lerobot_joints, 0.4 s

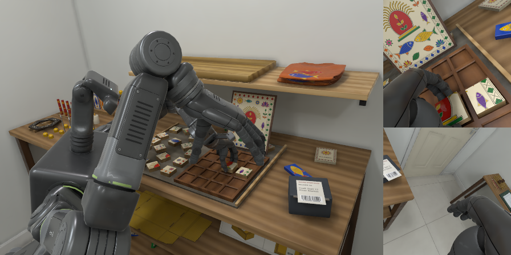R joints 139 47 -63 85 -95 115 -144, 490 -292 1174, 0 0 -100, 100 0 0, 96, tips 15 -12 123, 21 106 124, 4 106 125, -13 107 122, -28 104 102. L joints 123 41 -103 115 66 -102 128, 545 213 846, 14 -4 -99, -57 -82 -5, 44, tips 15 -17 124, 23 -75 125, 6 -75 125, -10 -43 56, -22 -42 51. Torso joints 126. Base. Camera 454 -778 1450, -4 91 -40, 100 1 -9
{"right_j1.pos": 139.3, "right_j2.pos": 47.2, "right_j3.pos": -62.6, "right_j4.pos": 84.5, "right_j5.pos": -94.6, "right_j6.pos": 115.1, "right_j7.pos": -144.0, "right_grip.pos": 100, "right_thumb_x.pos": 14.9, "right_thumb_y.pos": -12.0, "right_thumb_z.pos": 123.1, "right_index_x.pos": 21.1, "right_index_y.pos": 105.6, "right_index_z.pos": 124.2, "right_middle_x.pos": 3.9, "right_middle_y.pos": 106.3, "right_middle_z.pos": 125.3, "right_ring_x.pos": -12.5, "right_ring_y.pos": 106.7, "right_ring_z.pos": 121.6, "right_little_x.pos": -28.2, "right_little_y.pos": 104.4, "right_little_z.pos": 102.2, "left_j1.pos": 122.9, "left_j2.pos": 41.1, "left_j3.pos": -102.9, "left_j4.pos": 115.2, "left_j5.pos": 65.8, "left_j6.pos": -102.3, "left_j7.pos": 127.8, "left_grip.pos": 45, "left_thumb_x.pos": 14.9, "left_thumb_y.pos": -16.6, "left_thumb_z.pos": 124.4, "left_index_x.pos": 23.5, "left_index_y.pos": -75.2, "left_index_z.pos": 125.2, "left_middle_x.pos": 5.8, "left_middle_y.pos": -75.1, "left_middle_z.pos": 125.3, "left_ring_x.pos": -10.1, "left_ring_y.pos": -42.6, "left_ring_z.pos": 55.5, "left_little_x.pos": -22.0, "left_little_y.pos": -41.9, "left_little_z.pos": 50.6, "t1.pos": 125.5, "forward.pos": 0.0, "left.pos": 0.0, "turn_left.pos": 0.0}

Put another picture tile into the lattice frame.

{"right_j1.pos": 139.3, "right_j2.pos": 47.2, "right_j3.pos": -62.6, "right_j4.pos": 84.5, "right_j5.pos": -94.6, "right_j6.pos": 115.1, "right_j7.pos": -144.0, "right_grip.pos": 100, "right_thumb_x.pos": 14.9, "right_thumb_y.pos": -12.0, "right_thumb_z.pos": 123.1, "right_index_x.pos": 21.1, "right_index_y.pos": 105.6, "right_index_z.pos": 124.3, "right_middle_x.pos": 3.9, "right_middle_y.pos": 106.3, "right_middle_z.pos": 125.3, "right_ring_x.pos": -12.6, "right_ring_y.pos": 106.7, "right_ring_z.pos": 121.6, "right_little_x.pos": -28.2, "right_little_y.pos": 104.3, "right_little_z.pos": 102.2, "left_j1.pos": 121.9, "left_j2.pos": 41.0, "left_j3.pos": -103.3, "left_j4.pos": 115.3, "left_j5.pos": 64.9, "left_j6.pos": -101.9, "left_j7.pos": 128.4, "left_grip.pos": 48, "left_thumb_x.pos": 14.9, "left_thumb_y.pos": -15.6, "left_thumb_z.pos": 124.4, "left_index_x.pos": 23.5, "left_index_y.pos": -76.4, "left_index_z.pos": 125.3, "left_middle_x.pos": 5.8, "left_middle_y.pos": -76.1, "left_middle_z.pos": 125.3, "left_ring_x.pos": -10.4, "left_ring_y.pos": -42.4, "left_ring_z.pos": 55.6, "left_little_x.pos": -21.3, "left_little_y.pos": -41.4, "left_little_z.pos": 51.0, "t1.pos": 125.5, "forward.pos": 0.0, "left.pos": 0.0, "turn_left.pos": 0.0}
